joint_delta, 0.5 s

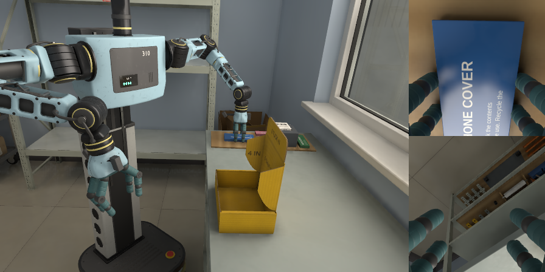R joints 111 84 -125 127 82 -64 -46, 400 -289 928, 18 14 -97, -3 99 14, 64, tips 19 -40 131, 19 40 131, -19 40 131, -19 -40 131. L joints 72 110 -111 112 80 -52 -48, 242 510 805, 0 0 -100, -59 81 0, 70, tips 18 43 131, 19 -43 131, -19 -43 131, -19 43 131. Torso joints 718. Base. Camera 898 -601 1331, -57 72 -38, 78 63 3

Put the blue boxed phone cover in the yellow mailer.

R498499498499498503500501i500500500r500500500 L547559563590505383472485t500493500i500512500m500512500r500488500 T502 B500500500
